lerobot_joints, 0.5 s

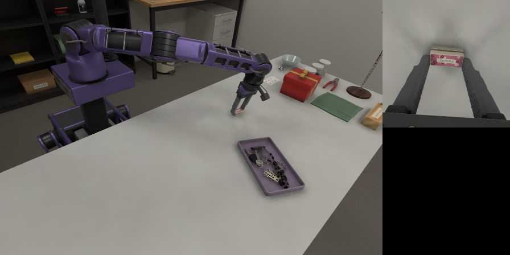R joints -21 81 62 47 -50 81 -110, 470 459 775, -24 4 -97, -16 -99 0, 47. Torso joints 62. Camera 950 -297 1370, -55 54 -64, 66 75 6
{"j1.pos": -20.9, "j2.pos": 81.4, "j3.pos": 62.1, "j4.pos": 47.4, "j5.pos": -50.4, "j6.pos": 80.7, "j7.pos": -110.4, "grip.pos": 59, "t1.pos": 61.7}

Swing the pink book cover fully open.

{"j1.pos": -21.0, "j2.pos": 70.0, "j3.pos": 53.3, "j4.pos": 69.9, "j5.pos": -62.5, "j6.pos": 65.3, "j7.pos": -91.1, "grip.pos": 51, "t1.pos": 61.7}
